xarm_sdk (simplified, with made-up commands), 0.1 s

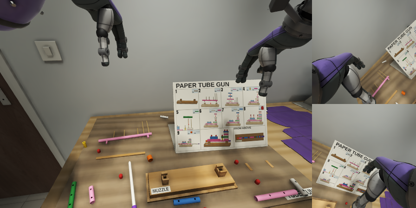R 541 -205 333, -5 0 -100, 100 0 -5, 92, tips 15 -8 124, 23 97 126, 6 101 125, -10 41 67. L 507 157 403, 0 0 -100, -100 -1 0, 91, tips 15 7 124, 23 -97 126, 6 -101 125, -10 -40 66. Base. Head 7 30. Camera 193 11 454, 86 11 -50, 13 -99 0
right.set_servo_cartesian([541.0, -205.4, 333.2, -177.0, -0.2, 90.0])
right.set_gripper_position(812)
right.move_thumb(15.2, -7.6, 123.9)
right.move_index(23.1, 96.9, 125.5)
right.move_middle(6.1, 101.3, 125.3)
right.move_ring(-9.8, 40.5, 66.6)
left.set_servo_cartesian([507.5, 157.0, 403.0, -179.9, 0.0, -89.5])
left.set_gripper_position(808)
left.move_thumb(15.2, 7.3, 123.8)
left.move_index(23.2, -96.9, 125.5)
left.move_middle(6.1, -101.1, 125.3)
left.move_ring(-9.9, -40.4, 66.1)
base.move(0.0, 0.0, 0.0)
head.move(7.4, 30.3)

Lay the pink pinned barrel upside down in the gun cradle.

right.set_servo_cartesian([540.7, -197.4, 319.1, -166.6, -0.1, 90.0])
right.set_gripper_position(610)
right.move_thumb(15.2, 5.5, 124.3)
right.move_index(24.2, 85.5, 125.5)
right.move_middle(6.1, 89.2, 125.3)
right.move_ring(-9.9, 40.2, 66.9)
left.set_servo_cartesian([518.2, 169.7, 359.1, -179.9, 0.0, -87.2])
left.set_gripper_position(607)
left.move_thumb(15.2, -5.4, 124.3)
left.move_index(23.8, -85.5, 125.5)
left.move_middle(6.1, -89.0, 125.3)
left.move_ring(-10.0, -40.1, 66.8)
base.move(-0.2, 0.0, 0.0)
